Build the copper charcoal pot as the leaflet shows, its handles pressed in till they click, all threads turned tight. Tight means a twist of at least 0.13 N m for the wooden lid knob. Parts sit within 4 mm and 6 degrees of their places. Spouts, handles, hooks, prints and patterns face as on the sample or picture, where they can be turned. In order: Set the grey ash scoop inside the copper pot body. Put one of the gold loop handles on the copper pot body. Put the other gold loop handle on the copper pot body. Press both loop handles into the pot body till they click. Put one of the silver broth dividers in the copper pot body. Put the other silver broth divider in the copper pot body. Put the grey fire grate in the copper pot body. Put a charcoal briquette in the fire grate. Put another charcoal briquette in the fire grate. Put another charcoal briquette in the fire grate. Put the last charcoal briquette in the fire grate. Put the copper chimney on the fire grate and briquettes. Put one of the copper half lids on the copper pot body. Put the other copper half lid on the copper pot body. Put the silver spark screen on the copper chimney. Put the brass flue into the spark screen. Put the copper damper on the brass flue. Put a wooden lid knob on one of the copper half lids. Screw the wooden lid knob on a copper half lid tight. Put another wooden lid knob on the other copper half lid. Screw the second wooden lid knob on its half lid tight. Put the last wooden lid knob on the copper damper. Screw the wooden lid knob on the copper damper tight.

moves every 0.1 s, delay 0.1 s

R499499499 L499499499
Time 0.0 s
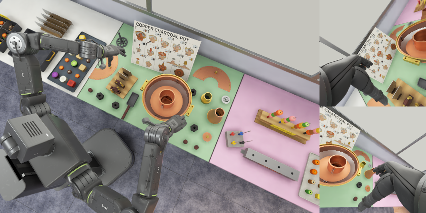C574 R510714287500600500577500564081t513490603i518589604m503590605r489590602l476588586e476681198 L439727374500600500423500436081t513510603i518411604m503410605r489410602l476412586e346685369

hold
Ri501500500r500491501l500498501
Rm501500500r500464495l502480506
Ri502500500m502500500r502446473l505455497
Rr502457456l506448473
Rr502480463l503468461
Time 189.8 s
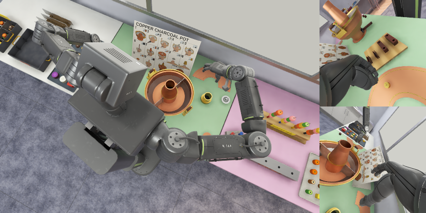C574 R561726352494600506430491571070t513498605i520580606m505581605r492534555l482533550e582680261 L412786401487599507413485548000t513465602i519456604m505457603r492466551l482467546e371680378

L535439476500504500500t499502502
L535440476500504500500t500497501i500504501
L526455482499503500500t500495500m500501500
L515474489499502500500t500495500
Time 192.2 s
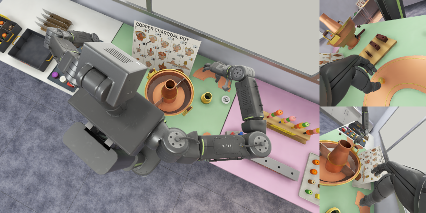C574 R561726353494600506430491571070t513498605i520580606m505581605r492534555l482533550e582680261 L408796404496600503423495563026t513480604i520441605m506442605r492466555l482467550e377692379

hold
L500500499
L500505499
L500511499
L501515500
L500517500
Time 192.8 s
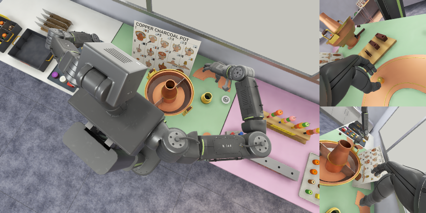C574 R561726353494600506430491571070t513498605i520580606m505581605r492534555l482533550e582680261 L408799404496600503423495563026t513480604i520441605m506442605r492466555l482467550e379695379

L500517500
L499515499
L500510499
hold
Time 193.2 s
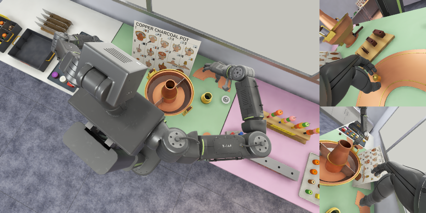C574 R561726353494600506430491571070t513498605i520580606m505581605r492534555l482533550e582680261 L408804404496600503423495563026t513480604i520441605m506442605r492466555l482467550e382699378

L500501499
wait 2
Lt500495500i500505500m500505500
hold
Li500505500
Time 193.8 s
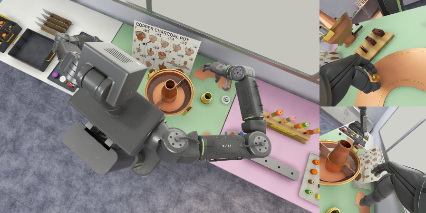C574 R561726353494600506430491571070t513498605i520580606m505581605r492534555l482533550e582680261 L408805404496600503423495563025t513479604i520442605m506442605r492466555l482467550e382701378

Lt500496500i500505500m500505500
Li500505500m500505500
Lt500501500i500505500m500505500
Lt500499500i500502500m499500500
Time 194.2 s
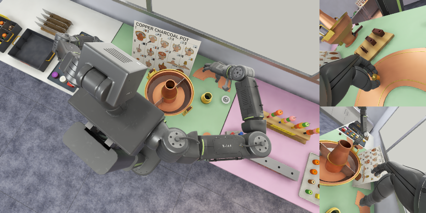C574 R561726353494600506430491571070t513498605i520580606m505581605r492534555l482533550e582680261 L408805404496600503423495563014t513476605i520450606m506449606r492466555l482467550e382700378

Lt500493498i499503499m499502499r500500499
Lt501486496i499505498m499505497r500500498l500500498
Lt501485495i499506497m500506497r500500497
L500498499t501489497i499505498m500504498l501500498
L500495499t501489497i499506498m500505498r500500498l501500498
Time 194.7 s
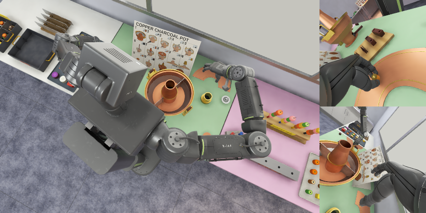C574 R561726353494600506430491571070t513498605i520580606m505581605r492534555l482533550e582680261 L408805404496600503423495563011t513474604i520450605m505450605r492466554l482467548e382701378

L500491499r500500498
L500486499t501488497r500500498l500500498
L500482499
L500480498t501486496i498506498r500500498l500500498
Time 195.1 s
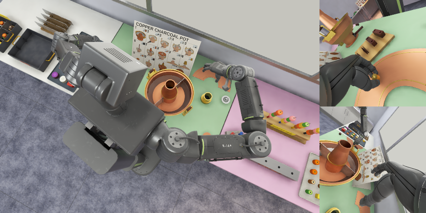C574 R561726353494600506430491571070t513498605i520580606m505581605r492534555l482533550e582680261 L408803404496600503423495563011t513474604i521450605m505450605r492467551l482467546e381699378

L500482498t501485495m500506498r500500498
L500488498t501483494i498507497m500507497l500499498
Lr500499498
L500497499
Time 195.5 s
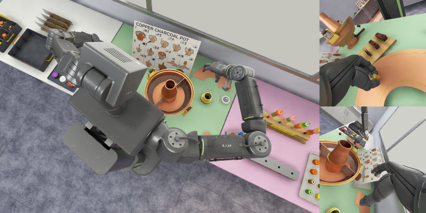C574 R561726353494600506430491571070t513498605i520580606m505581605r492534555l482533550e582680261 L408798404496600503423495563011t513474605i520450605m505450605r492467549l482467544e378694378

Ll500499499
L500498499
L501496499
L505489496r499499499e497489503
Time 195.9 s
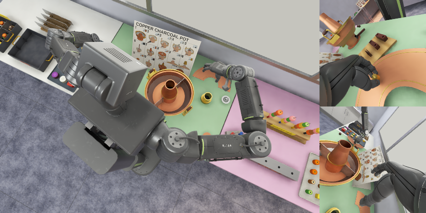C574 R561726353494600506430491571070t513498605i520580606m505581605r492534555l482533550e582680261 L408797404496600503423495563011t513474604i520450605m505450605r492466548l482465543e378693379

L511478492e492479504
L519463486501501501500
L526451481501503501500
L531442478
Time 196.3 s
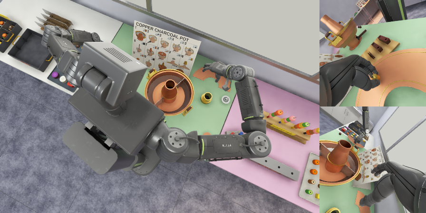C574 R561726353494600506430491571070t513498605i520580606m505581605r492534555l482533550e582680261 L412790402495600504423494564011t513474604i520450605m505450605r491465547l482465543e374684379

L533438477500504500500
L534437476500504500500
L535438476500504500500
L536439475500504500500
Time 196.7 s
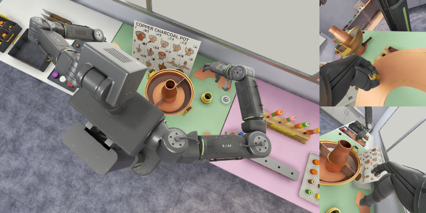C574 R561726353494600506430491571070t513498605i520580606m505581605r492534555l482533550e582680261 L423771395495600505426493567011t513474604i520450605m505450605r491465547l482465543e368672378

L537440474500504500500
L539442473500504500500
L542444472500504500500
L544448470500504500500
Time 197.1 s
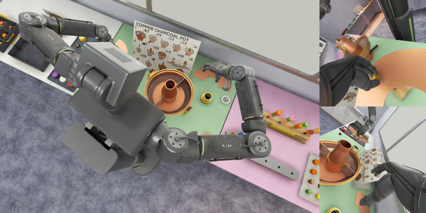C574 R561726353494600506430491571070t513498605i520580606m505581605r492534555l482533550e582680261 L435751387495600505429493570011t513474604i520450605m505450605r491465547l482465543e367666376

L547452468500504501500
L550458466501504501500
L553463465501504500500
L555469463501504500500e537533527
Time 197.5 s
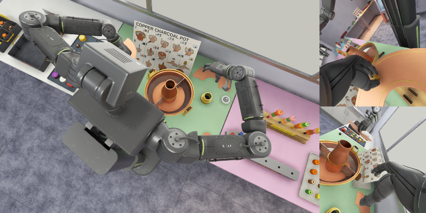C574 R561726353494600506430491571070t513498605i520580606m505581605r492534555l482533550e582680261 L448738378494600506432492573011t513474604i520450605m505450605r491465547l482465543e369668379

L557474461500504500500
L558480460500504500500
L560484459500504500500
L560489459500504500500e576533525
